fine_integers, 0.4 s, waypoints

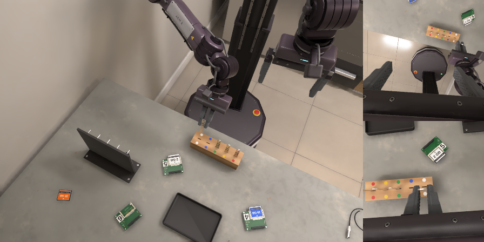R 499 -56 141, 49 -8 -87, -15 -99 1, 12. L 505 122 446, 0 0 -100, 0 -100 0, 110. Base. Camera 968 9 962, -48 -15 -87, -33 94 2
49921,-5574,14093,29834,-2258,7924,1183,50519,12234,44614,-31403,5,25,11000,0,0,0

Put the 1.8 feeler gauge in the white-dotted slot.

50923,-5776,11634,29877,-2215,7964,0,50462,12275,44628,-31405,3,9,11000,24,18,1
